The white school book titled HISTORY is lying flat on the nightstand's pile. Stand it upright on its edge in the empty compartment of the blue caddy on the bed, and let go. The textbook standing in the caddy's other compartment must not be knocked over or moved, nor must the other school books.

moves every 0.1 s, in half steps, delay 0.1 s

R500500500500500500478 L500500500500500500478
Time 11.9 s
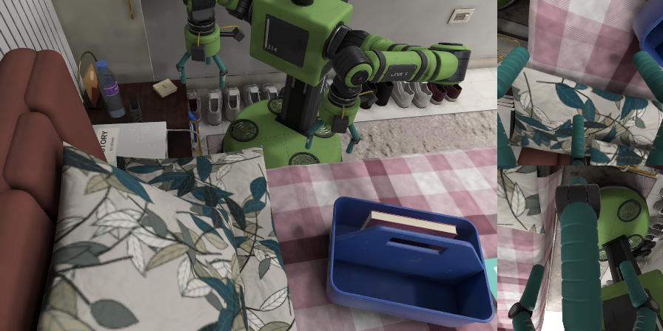C553 R479666446500600500420500560102e459622511 L558678402500600500580500440102e622635426

R484514499 L480506513496512500500
R460536501 L450514532489532498500
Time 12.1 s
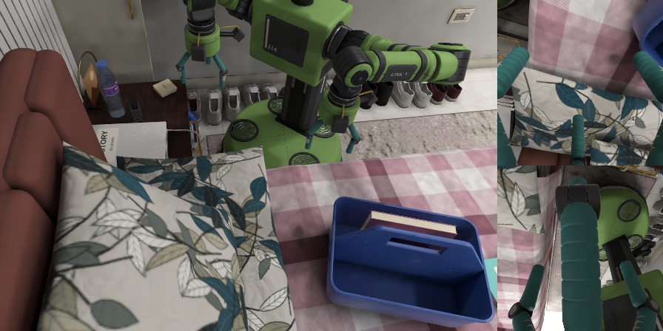C553 R479666446500600500420500560099e459622511 L558678402500600500580500440102e622635426

R433558501 L423522553482552498500
R419570502 L408524561478562498500
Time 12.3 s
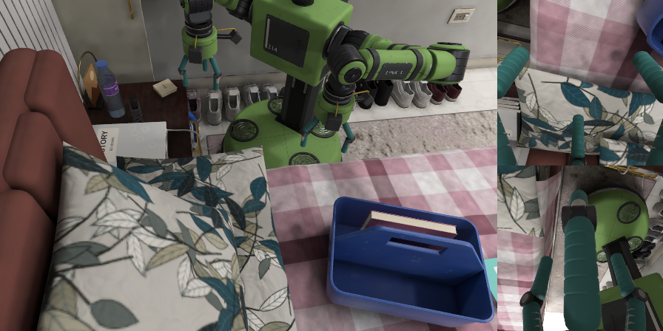C553 R476669446500600500420500560080e458623512 L554679404500600497574497433102e620635426

R416572502 L409526564477566500500e445470497
R417570501 L413526561477566502500e447472498
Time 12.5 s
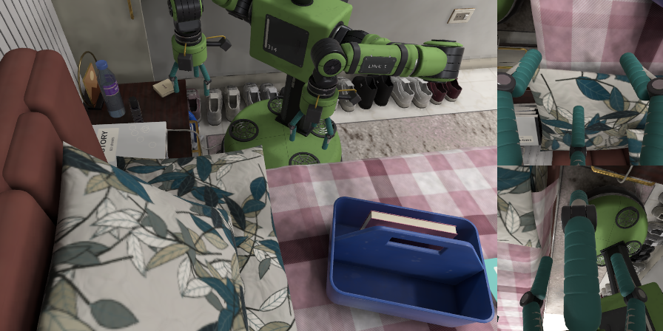C553 R470675446500600500420500560080e454626513 L546681409500600490561492422080e616633425

R417570501 L416526561476566504500e449474499
R416570502 L415528558477566507500e453482497
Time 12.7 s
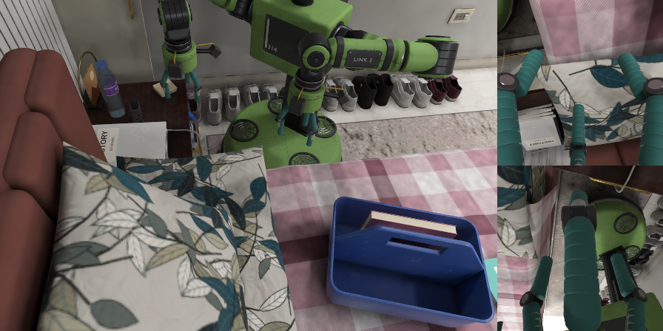C553 R463680446500600500420500560080e451630514 L539683414498599484546487412080e612630425

R415572501 L418528557476566509500e453486497
R416570502500500500500 L419528556477566511500e455490496
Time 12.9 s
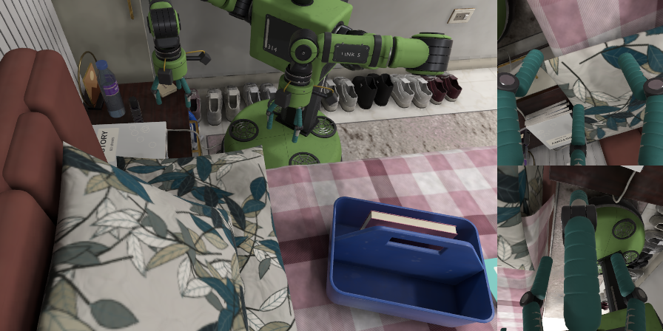C553 R456686446500600500420500560080e448633515 L532685419493597478530481406080e607628425

R416570502 L419528556477566514500e458494495
R415572504 L419528556478566517500e458496495
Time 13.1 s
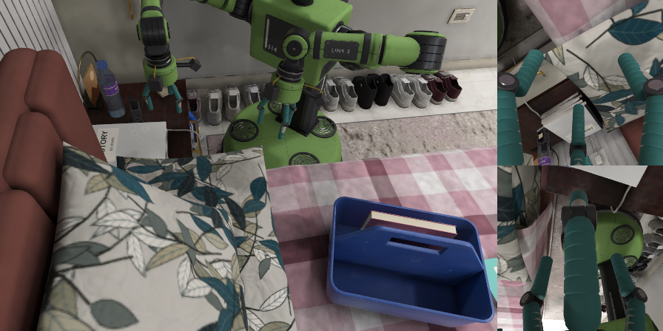C553 R450691446500600500420500560080e445637516 L526687423486595474513475404080e603627424

R415572504 L418532557477564519500
R415572504 L418532557476564520500
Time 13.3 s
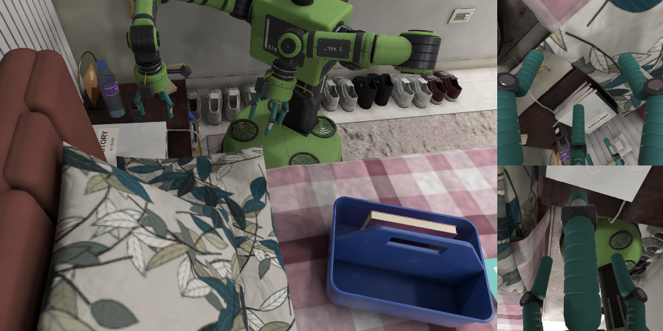C553 R443697446501600501420500560080e443640516 L519690428477593471497469405080e600627424

R418572503 L417536559476562523500
R418572503 L414536560477562526500
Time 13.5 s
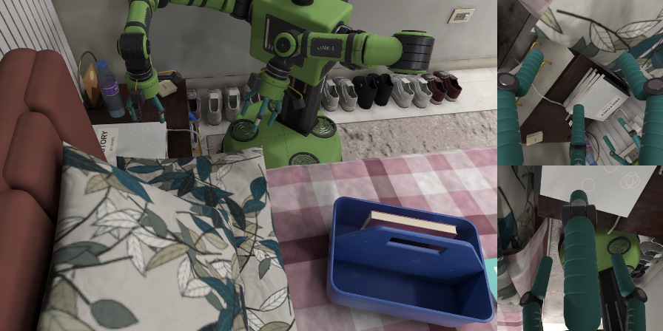C553 R436703447501600501420500560080e442644516 L513692432467589470482462409080e596627423

R420574505e491540492 L413540561477560530500
R419576506 L410542562476558532500
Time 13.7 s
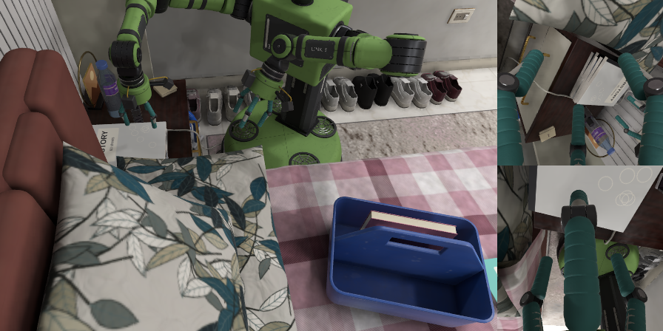C553 R430709447501600500420500560080e440647516 L506695437456585471470455416080e592628422

R421576506 L408548561474554535500
R424574505 L404552561471550539500
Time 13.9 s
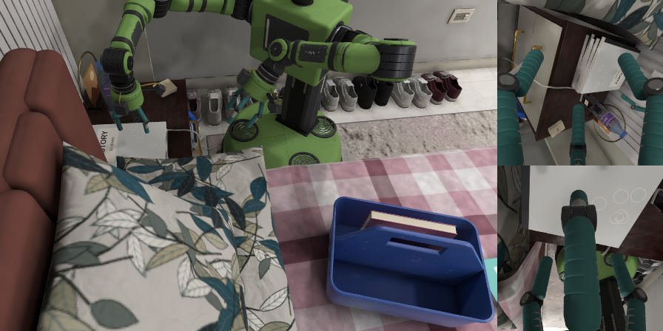C553 R423715447501600501420500560080e440651515 L499699442444578473461446425080e587630421

R429574505499502502500 L401558558468546544500
R434570504 L398564559466540547500e390610479
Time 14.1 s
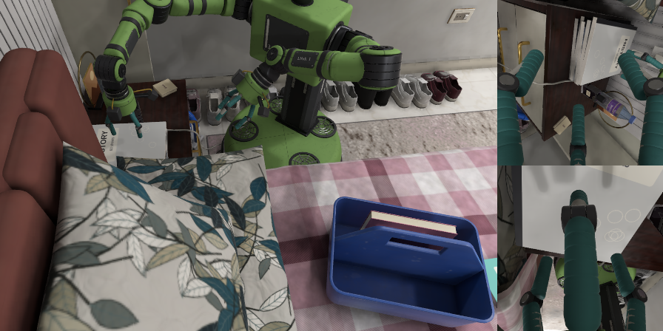C553 R417721448501600501420500560080e439655514 L491703446433570475457437436080e580634419

R443564505 L396570554461530551500e379632491
R450556505 L395576548458520554500e369650511
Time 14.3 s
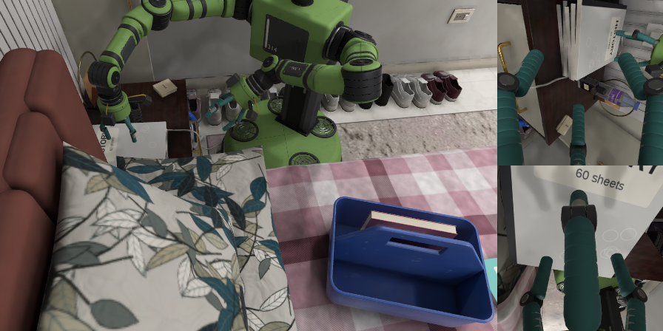C553 R412726448501600500420500560080e439659512 L483708451422559477459426447080e572642417

R465542504 L398584536454506552500e363658535
R480526502e505520489 L403592525451496549500e368660557
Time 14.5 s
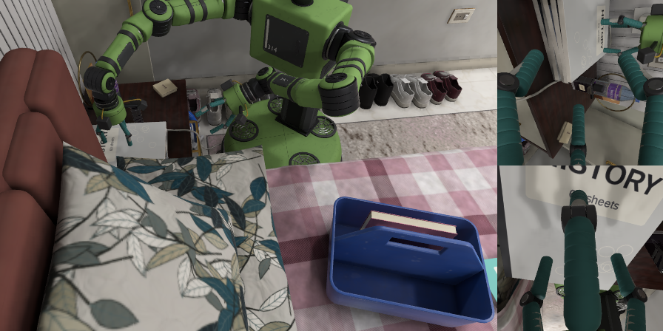C553 R408731449501600500420500560080e440663510 L474715455414545476467415459080e561653417

Re503508495 L412600509448484543500e382658577
L418606496445476539500e408670589
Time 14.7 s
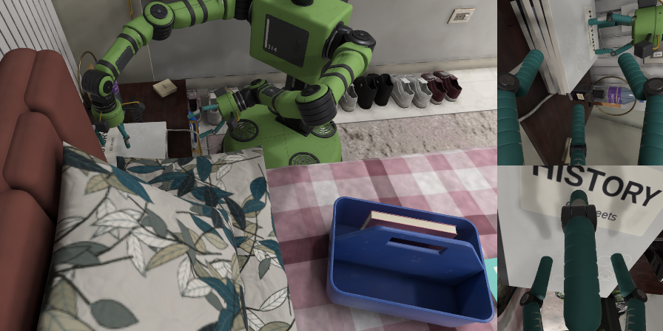C553 R406733449500600500420500560080e441665509 L466722456409530470479407470080e551665421

L431604483451472531500e445674586
L444596473458470523500e477664580
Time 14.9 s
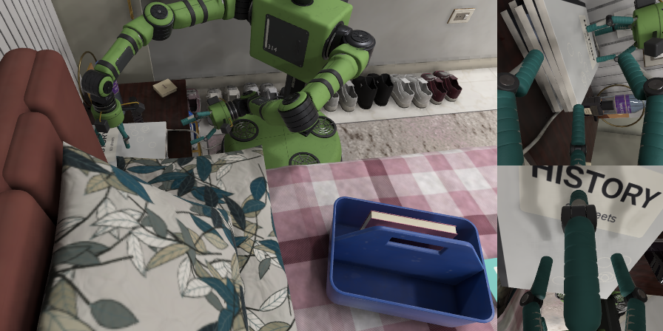C553 R406733449500600500420500560080e441666509 L459731456409515461491402483080e542678427

R500500500 L466574472468476513500e497622559
L482544480
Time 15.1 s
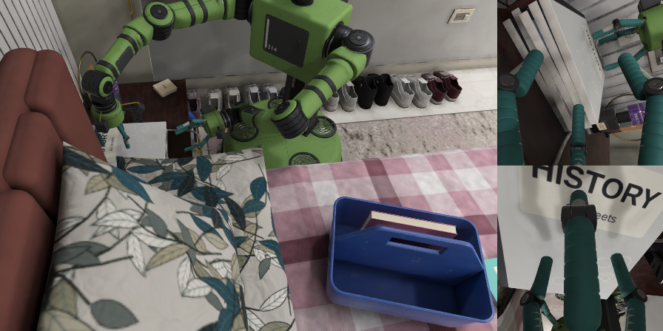C553 R406733449500600500420500560080e441666509 L455738454412505453498400494080e539692434

hold
hold
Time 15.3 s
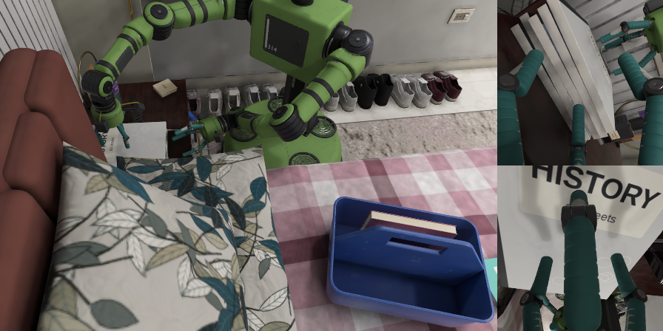C553 R406733449500600500420500560080e441666509 L453742453414501449500400499080e539700438

hold
hold
hold
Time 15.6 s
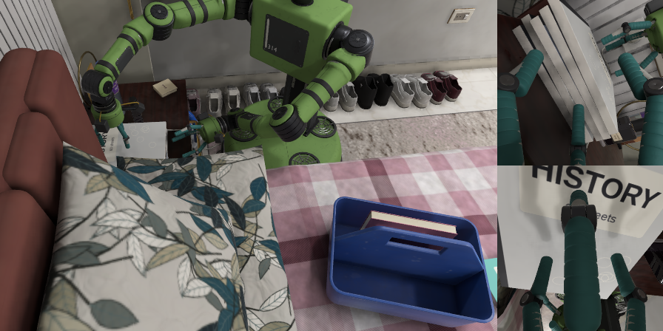C553 R406733449500600500420500560080e441666509 L453742453414500449500400500080e539701439

hold
L501502498
L502502497
hold
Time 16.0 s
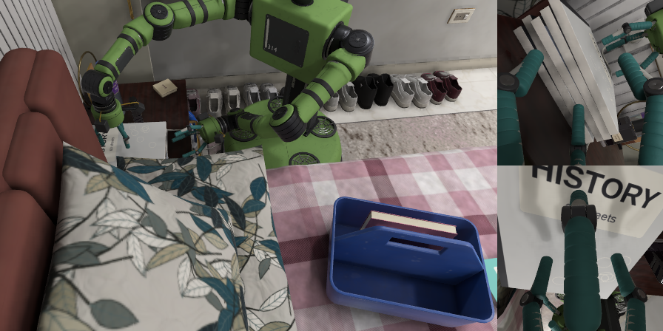C553 R406733449500600500420500560080e441666509 L453742452414500448500400500080e539701439

L501500498
hold
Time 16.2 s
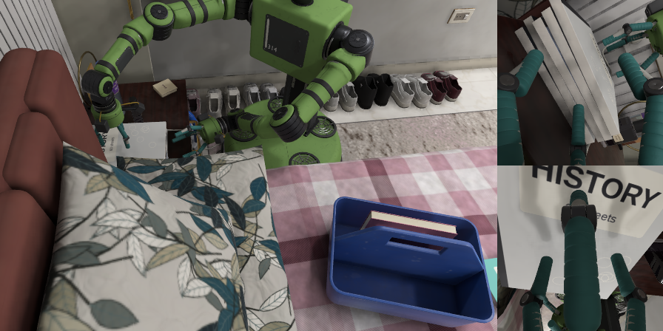C553 R406733449500600500420500560080e441666509 L454742452414500448500400500080e539701438

hold
R500504500
R500520500
R500536500
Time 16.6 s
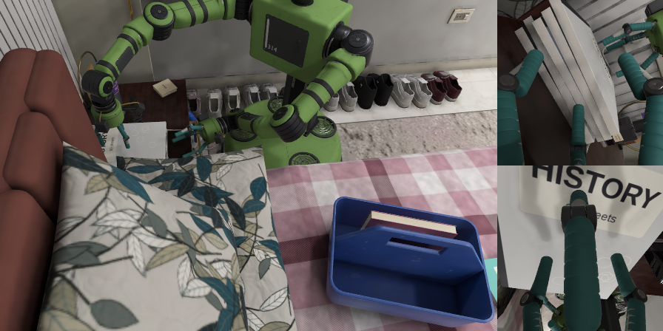C553 R406733449500600500420500560080e441666509 L454742452414500448500400500080e539701438

R500540500
R500530500
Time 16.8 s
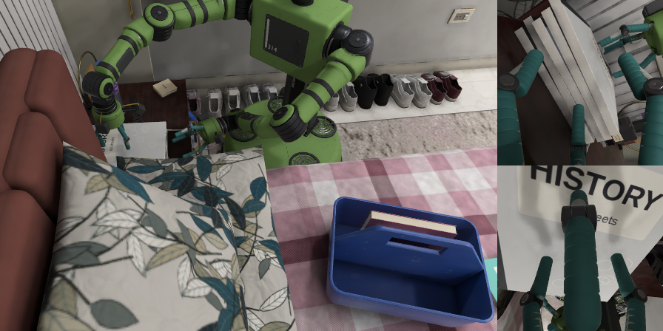C553 R406735449500600500420500560080e441667508 L454742452414500448500400500080e539701438

R500518500
R500514500
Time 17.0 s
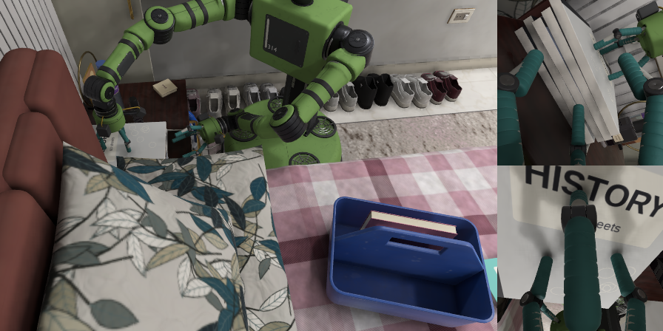C553 R406739449500600500420500561080e441669508 L454742452414500448500400500080e539701438

R500514500
R504514500
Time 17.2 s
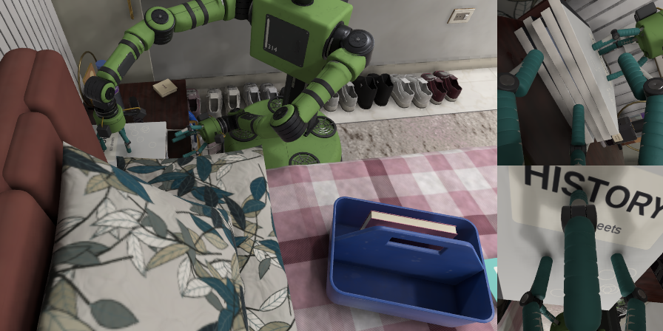C553 R406739449500600500420500561080e441669508 L454742452414500448500400500080e539701438

R520514503500502500500
R536512506500506500500
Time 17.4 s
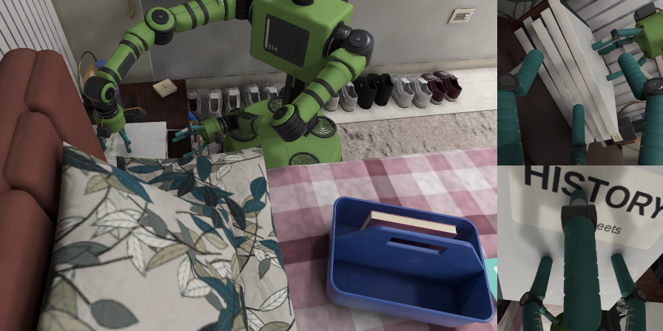C553 R406739449500600500420500560081e441669508 L454742452414500448500400500080e539701438

R558512510500508500500
R568512511500512500500
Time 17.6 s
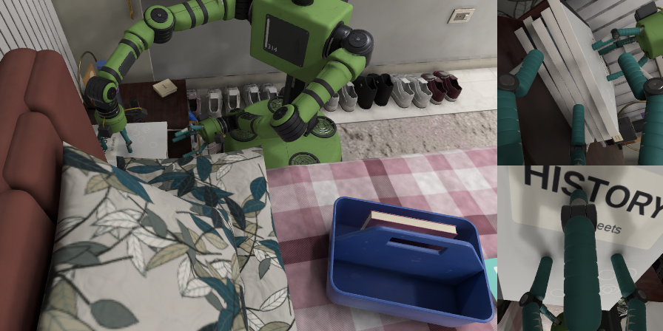C553 R408739449500600500421500561081e440668509 L454742452414500448500400500080e539701438

R574512513500512500500
R576514514501512498500
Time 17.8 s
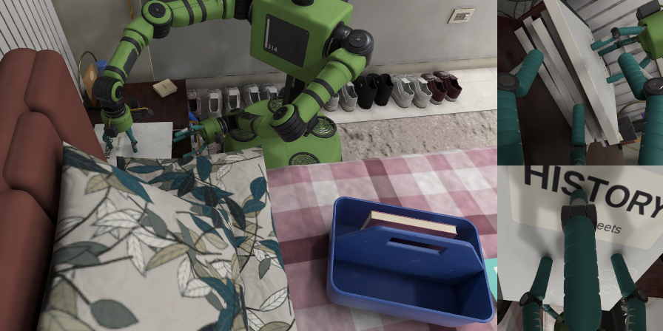C553 R413739450499600500423499563081e438666513 L454742452414500448500400500080e539701438

R576514514501512498500
R572512514501512498500
